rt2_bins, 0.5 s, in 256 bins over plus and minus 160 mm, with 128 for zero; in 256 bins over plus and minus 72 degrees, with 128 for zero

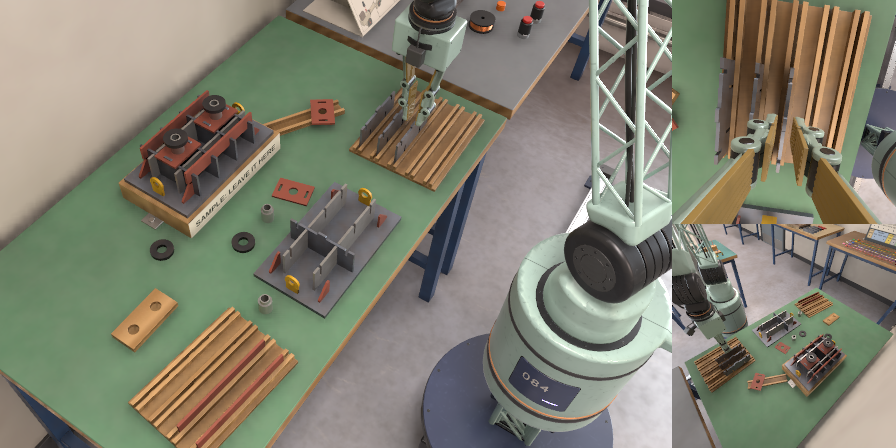R -176 -495 932, 0 0 -100, -2 100 0, 19. Base. Camera 878 -60 2001, -52 -31 -80, -54 84 3

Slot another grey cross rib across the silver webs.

0 128 128 101 128 128 128 227 128 128 128
